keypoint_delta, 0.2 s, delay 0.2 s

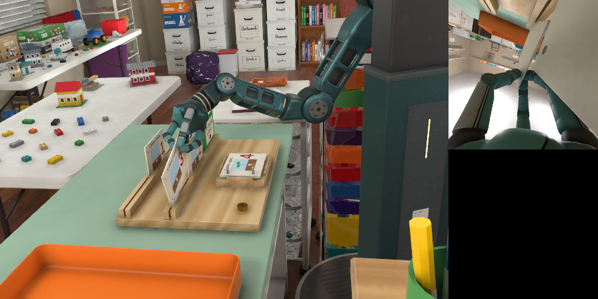R -140 421 1041, -19 29 -94, 95 -17 -24, 3, tips 0 -13 153, 6 4 152, -8 4 153. Base. Camera 1340, -3 39 92, 100 8 0

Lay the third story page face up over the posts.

R500504499503474492495476495t500502499i499499500m503498498 B500500500
